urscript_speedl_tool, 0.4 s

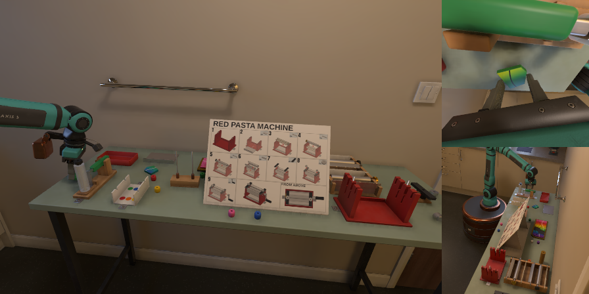R -566 468 770, -23 97 -5, 23 0 -97, 47. Base. Camera 1343, 1 41 91, 100 -3 0

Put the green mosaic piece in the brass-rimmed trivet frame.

speedl(in_tool([0.046, -0.005, -0.198, 0.44, 0.58, 0.74]), a=5)
rq_move(154)
set_base([0.000, 0.000, 0.000])
